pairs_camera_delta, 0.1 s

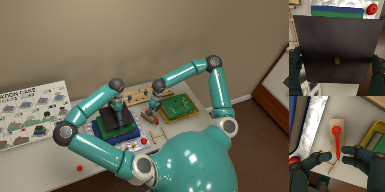R 50 96 1295, -11 64 76, 61 -57 56, 18, tips 0 -18 130, 12 17 131, -12 17 130. L -151 105 1152, -11 65 75, 41 72 -56, 126, tips 0 80 142, 12 -79 143, -12 -79 143. Base. Camera 1133, 11 -64 -76

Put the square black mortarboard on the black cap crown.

R: position x=+0 y=+0 z=+0 grip=+1 thumb thumb_x=+0 thumb_y=+0 thumb_z=+0 index index_x=+0 index_y=+0 index_z=+0 middle middle_x=+0 middle_y=+1 middle_z=+0 | L: position x=+0 y=+1 z=+1 thumb thumb_x=+0 thumb_y=-7 thumb_z=+3 index index_x=+0 index_y=+7 index_z=+3 middle middle_x=+0 middle_y=+5 middle_z=+2
